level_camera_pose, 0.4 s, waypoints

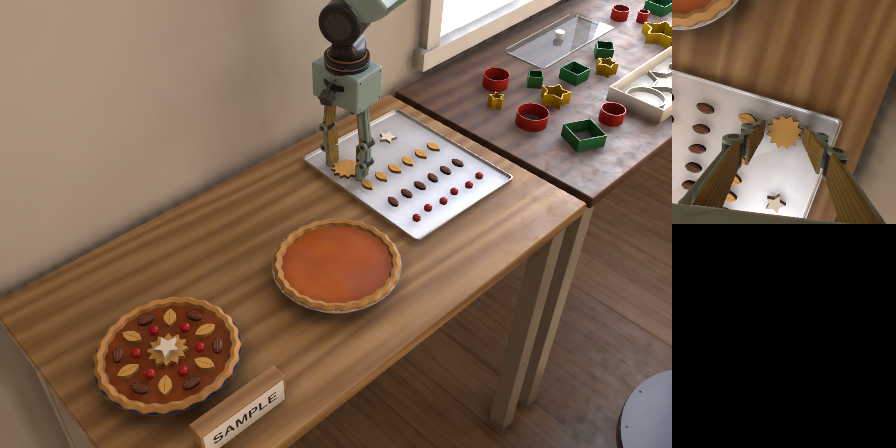R 18 969 1274, 0 100 0, -76 0 65, 71. Camera 998, 0 67 74, 100 1 0
R504742568500600500424500565071

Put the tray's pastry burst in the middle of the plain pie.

R504742568500600500424500565060
